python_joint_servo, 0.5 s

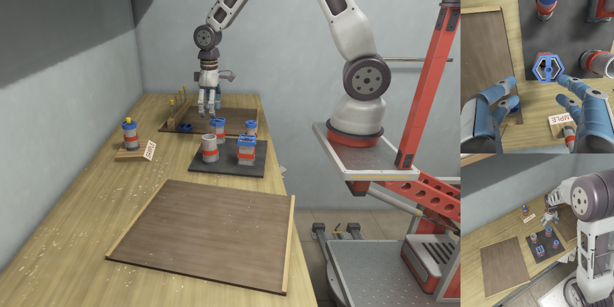R joints 17 27 115 0 38 -97, 736 -144 136, -1 0 -100, 17 99 0, 65, tips 18 -41 146, 18 40 146, -18 41 146, -18 -41 146. Torso joints 441. Base. Camera 672 915 531, -1 -88 -48, -100 0 1
arm.servo_j([0.297, 0.475, 2.006, -0.001, 0.668, -1.696])
arm.gripper.move(0.065)
arm.move_thumb(0.018, -0.041, 0.146)
arm.move_index(0.018, 0.040, 0.146)
arm.move_middle(-0.018, 0.041, 0.146)
arm.move_ring(-0.018, -0.041, 0.146)
torso.move(0.441)
base.move(0.000, 0.000, 0.000)

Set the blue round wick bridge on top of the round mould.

arm.servo_j([0.381, 0.699, 1.729, 0.001, 0.715, -1.730])
arm.gripper.move(0.067)
arm.move_index(0.018, 0.041, 0.146)
